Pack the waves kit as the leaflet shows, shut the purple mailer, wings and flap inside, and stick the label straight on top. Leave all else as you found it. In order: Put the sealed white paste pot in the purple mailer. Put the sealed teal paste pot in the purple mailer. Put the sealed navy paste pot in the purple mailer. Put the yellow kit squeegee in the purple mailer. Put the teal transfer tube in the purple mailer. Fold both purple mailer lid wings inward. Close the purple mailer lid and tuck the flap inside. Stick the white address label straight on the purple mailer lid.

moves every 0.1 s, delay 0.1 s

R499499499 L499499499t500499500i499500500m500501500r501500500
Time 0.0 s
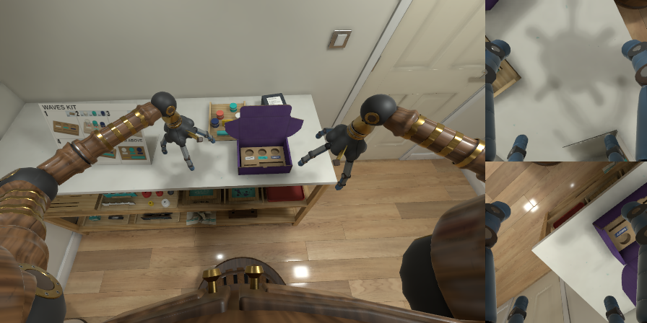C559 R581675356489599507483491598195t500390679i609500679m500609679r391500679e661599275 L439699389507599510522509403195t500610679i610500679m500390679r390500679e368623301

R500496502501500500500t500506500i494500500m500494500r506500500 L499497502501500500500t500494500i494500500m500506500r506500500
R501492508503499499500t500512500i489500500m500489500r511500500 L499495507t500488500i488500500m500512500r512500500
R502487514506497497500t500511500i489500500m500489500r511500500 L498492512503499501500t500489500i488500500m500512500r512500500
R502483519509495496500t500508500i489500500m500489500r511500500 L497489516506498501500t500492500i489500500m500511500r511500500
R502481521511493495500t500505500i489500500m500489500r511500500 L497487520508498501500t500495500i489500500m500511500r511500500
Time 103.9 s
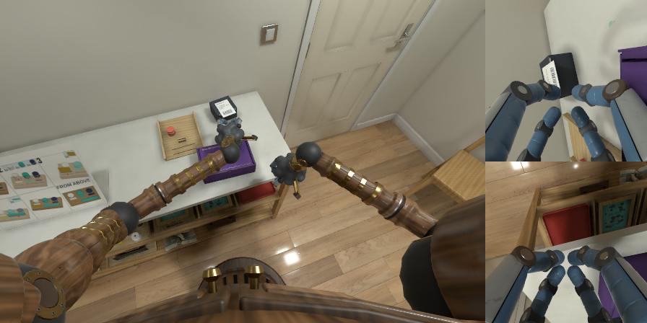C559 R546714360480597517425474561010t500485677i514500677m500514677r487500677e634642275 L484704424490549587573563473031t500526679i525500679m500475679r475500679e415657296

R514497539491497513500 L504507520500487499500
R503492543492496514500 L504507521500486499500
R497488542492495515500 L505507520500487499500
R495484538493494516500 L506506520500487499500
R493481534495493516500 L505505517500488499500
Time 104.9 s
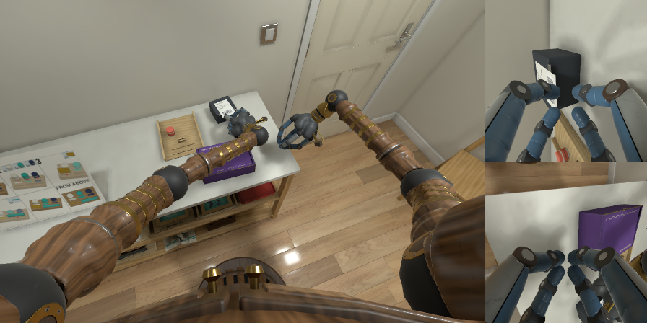C559 R545700395436575482431454555013t500484679i517500679m500516679r484500679e620633309 L487711440459549577578562502032t500526679i526500679m500474679r475500679e445645314

hold
R500499498501500500500
hold
R499500499
hold
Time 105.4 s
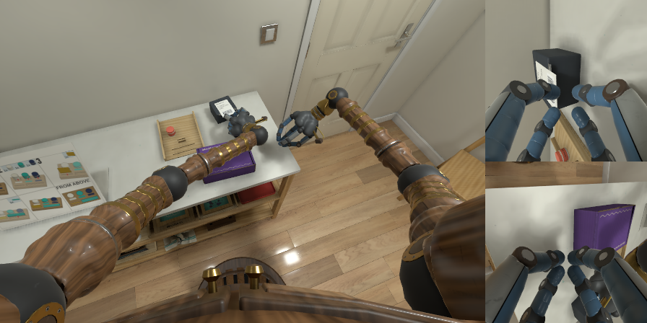C559 R545700396435574482431453555013t500484679i517500679m500516679r484500679e621633309 L487711440460550577579561501032t500526679i526500679m500474679r475500679e445645315

hold
R498499498 L497498498
R497499498
hold
R499499499
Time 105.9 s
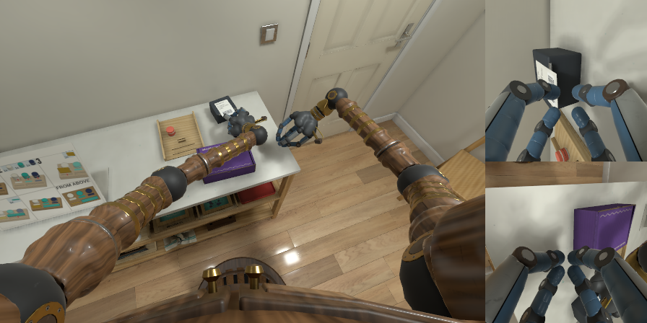C559 R544700396435574482431453555013t500484679i517500679m500516679r484500679e620633309 L487711440460550577579561501032t500526679i526500679m500474679r475500679e444645315

hold
L498499499
L497499502
L495498506
L493498511e507488511
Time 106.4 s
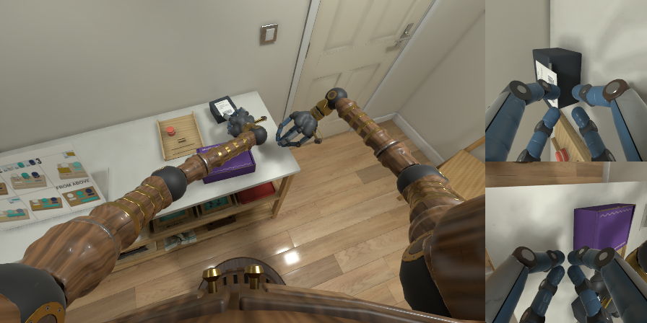C559 R545700396435574482431453555013t500484679i517500679m500516679r484500679e620633309 L486711441460550577579561501032t500526679i526500679m500474679r475500679e444645315

L491498514t500498500i498500500m500501500r502500500e508486513
L491497514t500495500i495500500m500505500r505500500e509489511
L493498510
L495498506t500498499i495500498m500504499r505500498
L498499501500500500500t500499500i499500500m500502500r501500500
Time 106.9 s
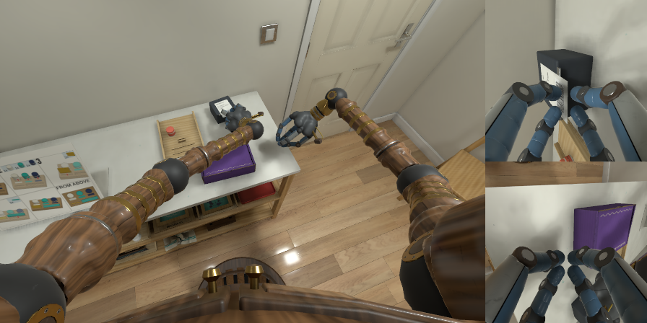C559 R545700396435574482431453555013t500484679i517500679m500516679r484500679e620633309 L483711448460550577579561502023t500521679i522500679m500478679r479500679e446640319

hold
Li500500501r501500501
L498498498t500495500i495500500m500505500r505500500
Li494500500r506500500
Lt500495500i494500500m500505500r506500500
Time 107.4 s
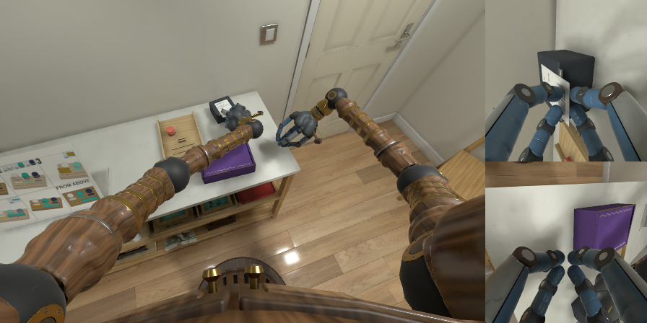C559 R545700396435574482431453555013t500484679i517500679m500516679r484500679e620633309 L483711448460550577579562502020t500520679i520500679m500480679r481500679e447640319

Lt500495500i494500500m500505500r506500500
Lt500495500i498500499m500505500r507500499
Lt500500499m500501500r508500499
Lt500501499r509500498
Lt500494497i490501495m499509495r510500494
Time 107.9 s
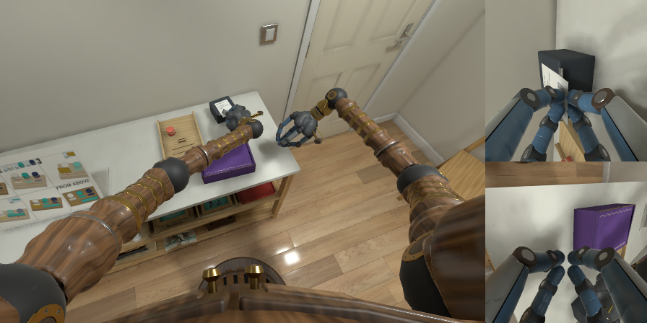C559 R545700396435574482431453555013t500484679i517500679m500516679r484500679e620633309 L482711448459550577579562502009t500514679i516499680m501485680r487500681e447640319

Lt500488495i482501491m499517491r516500489
Lt500485492i475501486m499523486r523500484
Lr522501485
hold
hold
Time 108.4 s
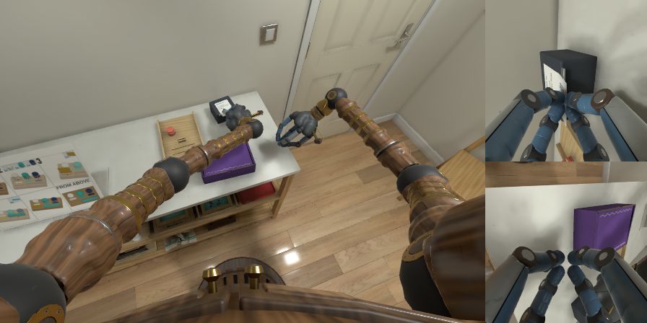C559 R545700396435574482431453555013t500484679i517500679m500516679r484500679e620633309 L482710449459549577579562502003t500510677i513498679m502487679r490498679e447640320

L500490495
L502476492i479502487
L505465488
L503462486r520501487e485501500
Re499496505 L500471474501501501500e481508493
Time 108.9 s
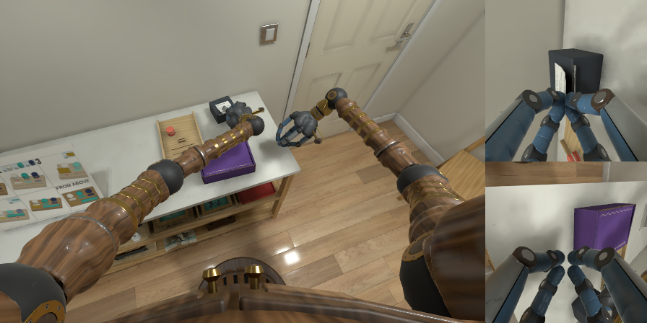C559 R545700396435574482431453555013t500484679i517500679m500516679r484500679e621633308 L484699445460550577579561501001t500510677i511499678m501489678r490499679e439642317

L498483462502503503500e477518481
L497491453502504504500e476523473
R497499499 L496493449502504504500e477525468
R489499500 L496495448502504504500e479525464
R478499501 L495497447501504503500e481523462
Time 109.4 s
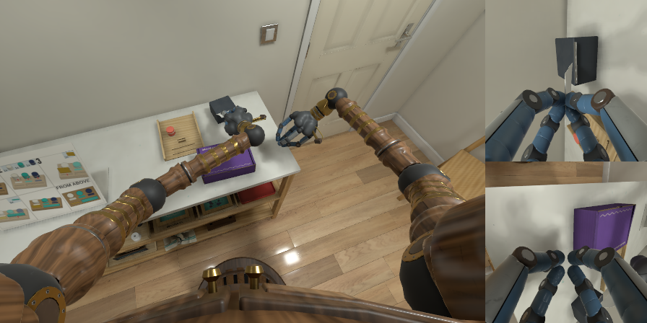C559 R544700396435574482431453555013t500484679i517500679m500516679r484500679e621632309 L484692426463547580576565497001t500510677i511499678m501489678r490499679e427652305

R466498503 L495498448501504501500e482521461
R457498505 L495498449500504500500e483518461
R453498505 L496499450499504499500e478509473
R453498505 L497500450499503498500e475504480
R452498505 L496501454498503498500e478504479
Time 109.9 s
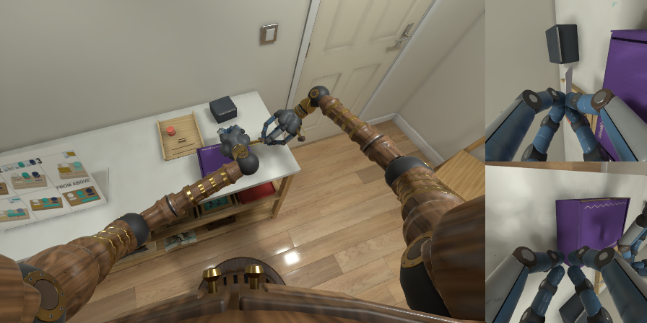C559 R523699399435574482431453555013t500484679i517500679m500516679r484500679e610633319 L482691395472547584576565490001t500510677i511499678m501489678r490499679e411664282

R452498505 L497501458498503498500e483503479
R460498504501500500500 L498501467498501498500e490505479
R471498502 L498500476499500498500e496505484
R484499501 L499500486e499503492
L500500494e501501498
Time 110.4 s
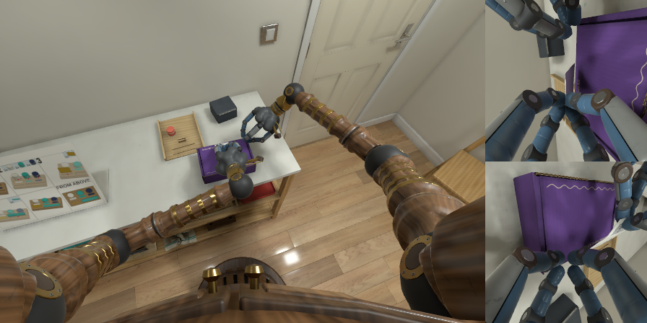C559 R504699402436574482430453554013t500484679i517500679m500516679r484500679e602632325 L482691378477549584578561485001t500510677i511499678m501489678r490499679e405665273

R500499499 Lt500490494i482500489m499518489r518501488e503501500
Lt500493496i486500492m499514492r514501492
hold
Li486501492
hold
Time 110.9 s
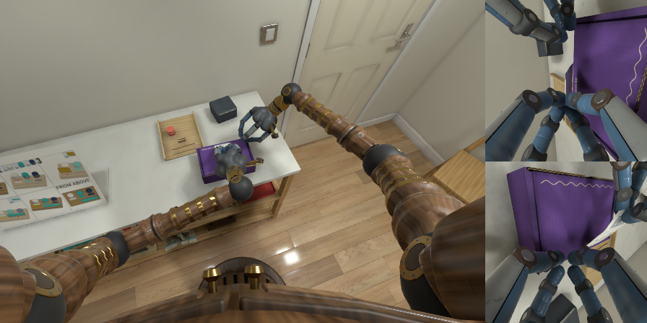C559 R502699402435574482431453554013t500484679i517500679m500516679r484500679e601632325 L482691377477550584578561485002t500510677i511499678m501489678r490499679e405665272

R500498499
hold
hold
R500499498
hold
hold
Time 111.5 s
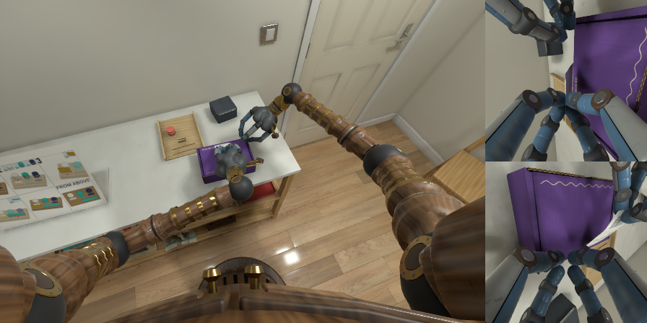C559 R502699402435574482431453554013t500484679i517500679m500516679r484500679e601632325 L482691377477550584578561485002t500510677i511499678m501489678r490499679e405665272

L500501499
L500504498
L500508498
R498500498 L501510497499500501500
R496500497 L501511495497499500500m500514492r514500492
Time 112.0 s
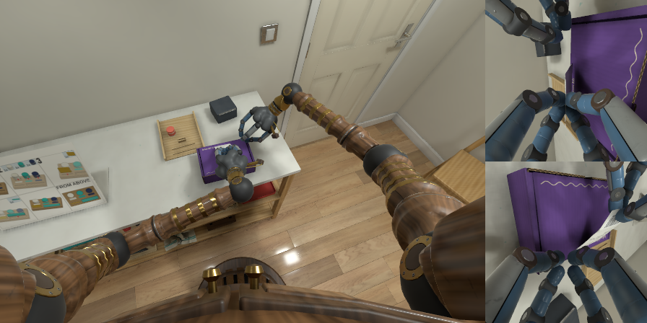C559 R502699402435574482431453554013t500484679i517500679m500516679r484500679e601632325 L482695376476550583577562485002t500510677i511499678m501489678r490499679e406666271

R491500495 L501510494496499499500
R483501492 L501509494495500499500
R476502489 L501510494494500498500
R474502488 L500510494493500498500
R473501488e490502503 L500510495492500498500
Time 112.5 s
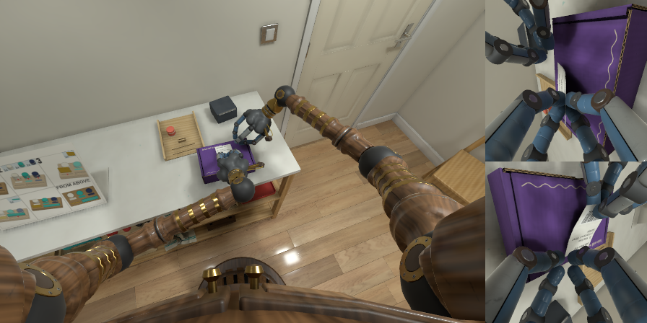C559 R493700398436574482431453554013t500484679i517500679m500516679r484500679e597634325 L483701374477559577579558479002t500510677i511499678m501489678r490499679e408667270

R473502488e490501504 L500510496492500497500
R476502490e489502503 L500509497492500497500
R482501492e490502502 L499506498494500498500
R489500494 L500503498496500499500
R495499496
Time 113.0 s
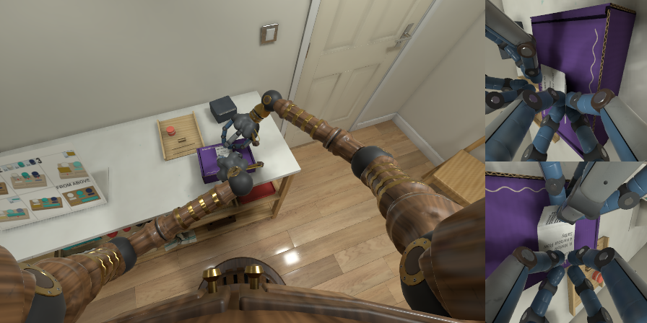C559 R482701394436574482431453554013t500484679i517500679m500516679r484500679e594635326 L484706372479568570581552473002t500510677i511499678m501489678r490499679e410668268

hold
hold
hold
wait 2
L500500498
Lr514499492
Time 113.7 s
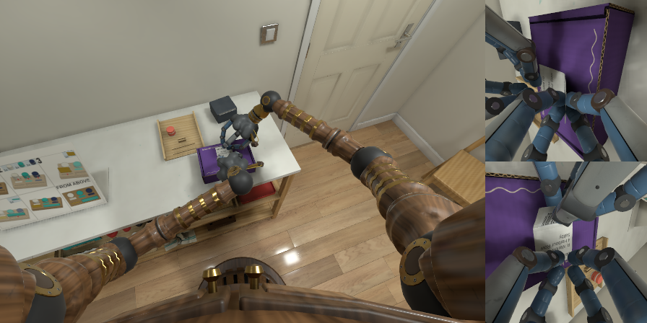C559 R482701393435574482431453554013t500484679i517500679m500516679r484500679e593635326 L484706372479569569581552472002t500510677i511499678m501489678r490499679e410668268

hold
hold
R492505489501500500500 Lt500494497i488501493m500512493r512499493
R486511481 Lt500496498i491501495m500509495r509499495
R489514485 Lt500498498i494501496m500507496r506499496
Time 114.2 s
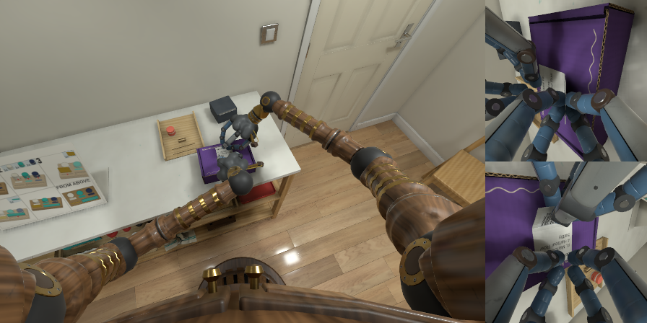C559 R479703390435574483431452554013t500484679i517500679m500516679r484500679e593638324 L484706372479569569581552472002t500510677i511499678m501489678r490499679e410668268

R496513494 L500499499t500499499i495501497m500505497r505499497
R500510499 Lt500499500i496501498m499504498r504499498
R500507499t500497501 Lt500499500i497500498m499503498r503499498
R500506499t500495503r497498501 Li499500500m500501500r501500500
Rt500493504r495497502 Lt500501500i500500499m500500499r500501500
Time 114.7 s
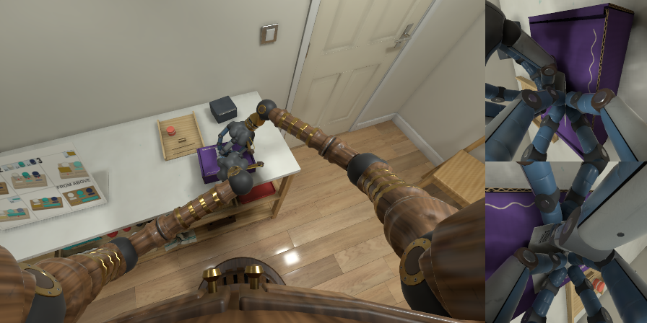C559 R478707389435574483431452554008t500488676i517500679m500516679r487502677e591640323 L484706373479569569581552472003t500510678i512499679m501488679r489499679e410668269

R499505498t500492504 Lt500502500i501500500m500499500r499500500
Rt500490505r494496503 Lt500503499i501500499m500499499r498500499
Rt500489505r493495503 Lt500503500i502500500m500498500r497500500
Rt500488506r492495504 Lt500505501i503500500m500497500r495500500
Rt500487506 Lt500505501
Rt500487507r491495504 Lt500506501r495500501
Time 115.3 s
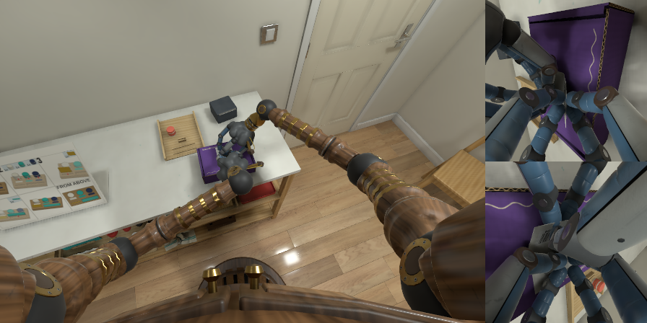C559 R478707389435574483431452554009t500488676i517500679m500516679r487502677e592639323 L484706373479569569581552472008t500512676i515499679m501485679r488500678e410668269

Rt500486507r490495505 Lr495499502
Rt500485507r489495505 Lt500505502r494498502
Rt500485507r489495505 L502498497
Rt500484508 L502498496t500504503
Rt500483508r488495505 L502498496t500504502r501500500
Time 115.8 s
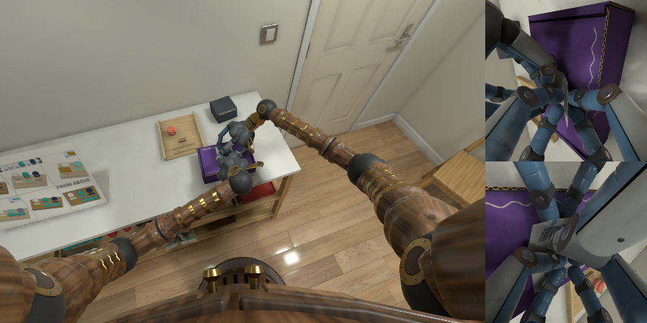C559 R478707389435574483431452554010t500487677i517500679m500516679r486500677e592639323 L483706373479569569581552473013t500516677i517499679m501483679r483499679e410668269

Rt500483508r487495505 L503498496
Rt500482508r487495505 L503498495t500502501
Rt500482508r487496506 L503497495r502500500
Rt500482508r487496506 L503497495t500501500r503500499
Rt500481508 Lt500499500
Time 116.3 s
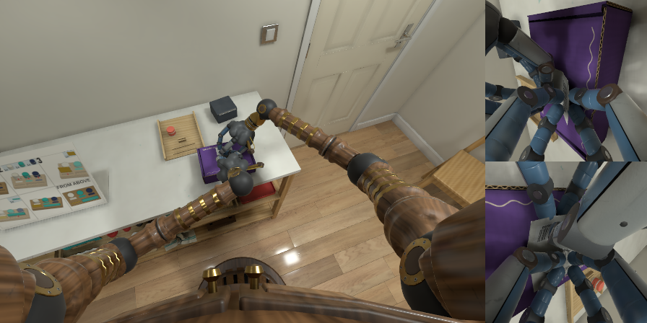C559 R478706389435574483431452554011t500486678i517500679m500516679r485499678e592639323 L484706372479569569581552473016t500519679i517499679m501483679r482499680e410668269

Rr486497506 Lt500498499r500500499
Rt500480508 L499499499m499499500r498500500
R500508497 Lt500499500i501501500
Rr485497506
Lt500500501
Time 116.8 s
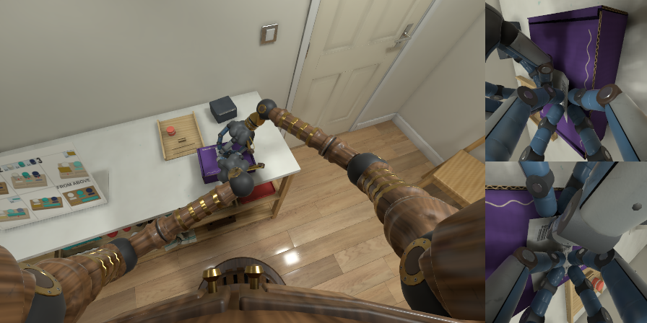C559 R478706389435574483431452554011t500485678i517500679m500516679r485499678e592639324 L484705371479569569581552472015t500517678i517500679m500483679r483499679e410668269

Rt500480508r485498507 Lr500501500
L500500500t500501500
Rr484498507
Rt500480508
hold
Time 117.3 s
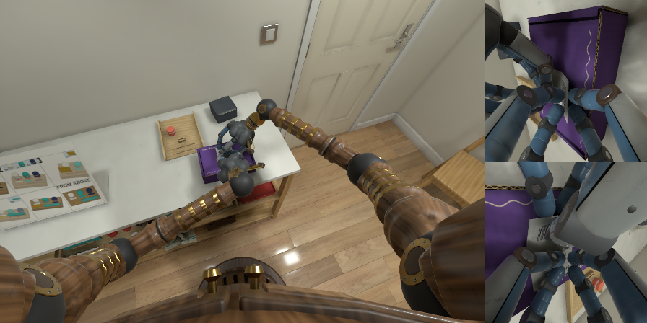C559 R478706389435574483431452554012t500485678i517500679m500516679r485499678e592639324 L484705371479569569581552472016t500518679i518500679m500482679r482500679e410668269

Rr483499506
hold
Rr483499507 L500498497
Rr483499507 L501497493
R500505497 L502494487
R500499497t500479507 L503492481
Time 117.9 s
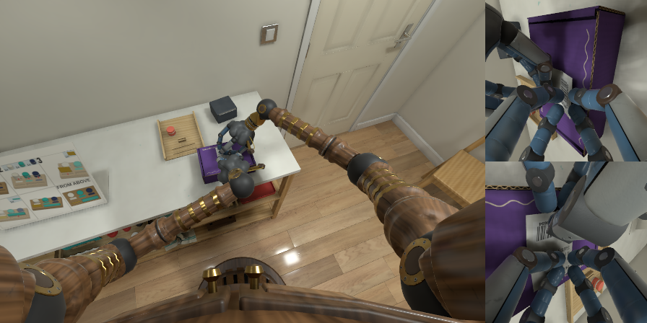C559 R478706389435574483431452554013t500484679i517500679m500516679r483500679e592639324 L485704368480569569581552472016t500518679i518500679m500482679r482500679e409668268

R500494494t500481507r484499506e503496502 L500491479
R501491490 L493490479
R504492484t500491503r494499502 L484489479t500505500i506500500m500494500r494500500
R506495476t500499500r504499498 L475488480t500511500i511500500m500488500r488500500
R506499475t500512496r512501495 L469488480t500511500i511500500
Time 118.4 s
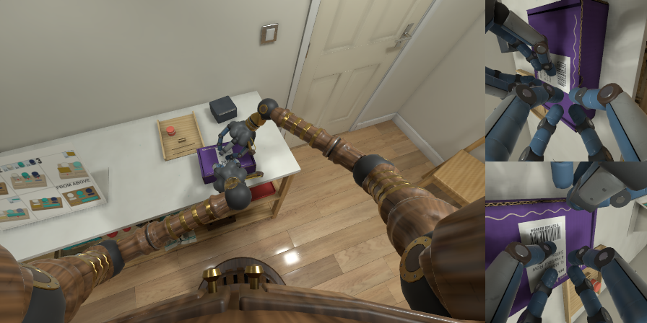C559 R479702384435574483431452554030t500466685i517500679m500516679r469499685e595639321 L481699357480569570581552472021t500521679i520500678m500480678r480500679e403666266

R504505480t500515495r513501495 L466489480
R503511487t500512495r509501496e502504494 L464489481
R501515495r505500498 L464489482
R500514499t500502499 L469491484
R500508499 L476493487
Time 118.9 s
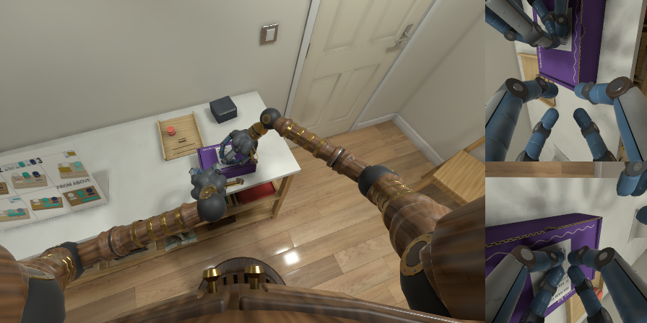C559 R481707377435574483431452554012t500485677i517500679m500516679r484501678e600643315 L463693347480569570581552472040t500530679i529500679m500471679r471500679e381657263

R500506499 L485495492
R500506499t500495503r496497502 L494498497
Rt500494504
Rt500493505r495496503
Rt500491505r494495503
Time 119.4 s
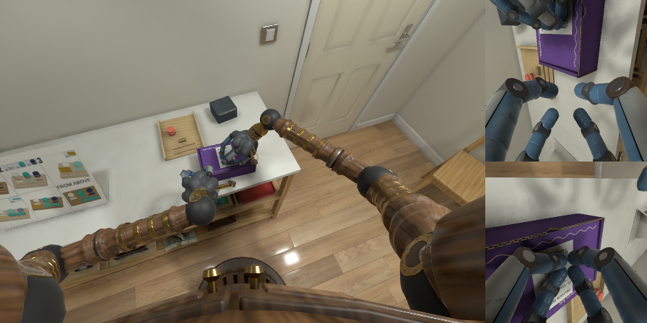C559 R481708377435574483431452554008t500488676i517500679m500516679r487503677e599644315 L457692345480569569581552472040t500530679i529500679m500471679r471500679e374653261

Rt500490506r493494504
Rt500489506r492494504
Rt500488506r492493504
Rt500487506r491493504
R500500499t500486506r490493504
R500490499500501499500t500485506r490493505
R509480500502505498500r490495504
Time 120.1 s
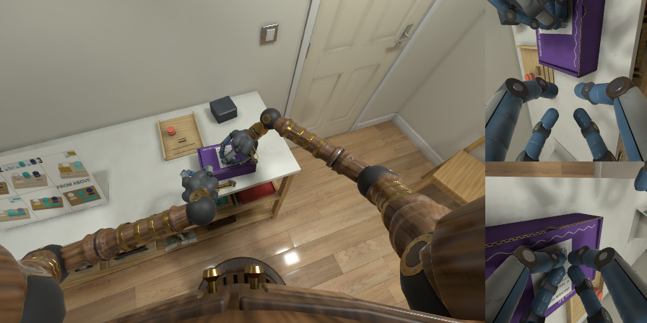C559 R481707377435574483431452554013t500483679i517500679m500516679r484498679e599644315 L457692345480569569581552472040t500530679i529500679m500471679r471500679e375653261

R523472502504511497500t500493503r496500502e527496488
R536472504504514498500t500500498i506500500m500506500r498504498e534496480
R546478505502515499500t500498496i511500500m500511500r495505497
R549485506500514501500t500497496i512500500m500512500r493503497
R545490506497511503500r494501499
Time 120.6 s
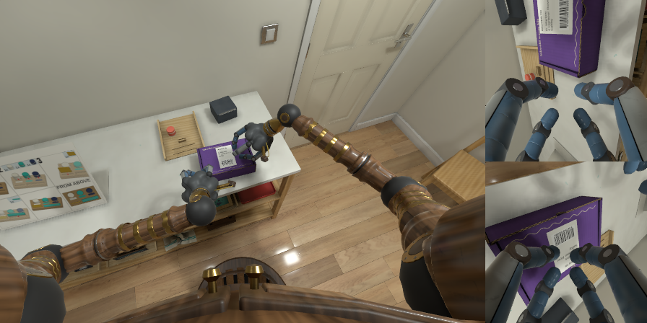C559 R498694380436577502443452566030t500473680i523500678m500523679r475499679e613643306 L457691345480569569581552472040t500530679i529500679m500471679r471500679e374653261

R536493506496508503500e516500481
R526495505497505502500m500502500e512498489
R516497502499503501500e507498495
Re502499499
R501499499
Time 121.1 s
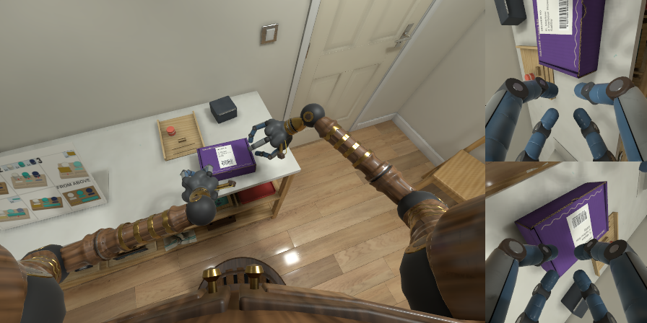C559 R514691383434574507454452575039t500470679i529500679m500529679r470500679e622644294 L457691345480569569581552472040t500530679i529500679m500471679r471500679e374653261

hold
hold
hold
hold
hold
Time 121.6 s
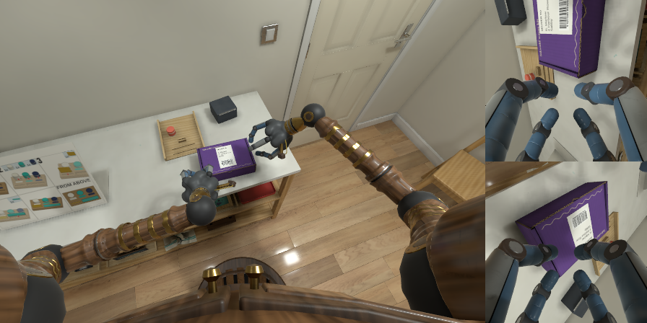C559 R514691383434575507454452575039t500470679i529500679m500529679r470500679e622644294 L457692345480569569581552472040t500530679i529500679m500471679r471500679e374653261

hold
hold
hold
hold
hold
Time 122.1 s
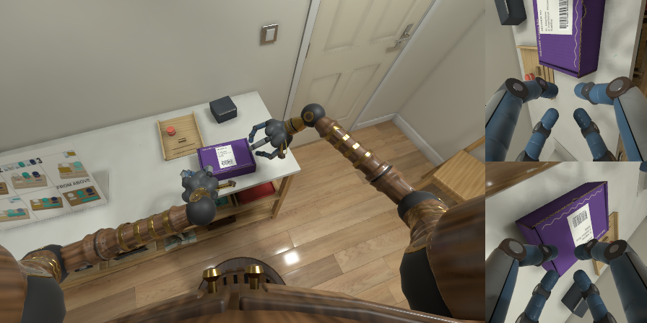C559 R514691383434575507454452575039t500470679i529500679m500529679r470500679e622644294 L457692345479569569581552472040t500530679i529500679m500471679r471500679e374653261

done
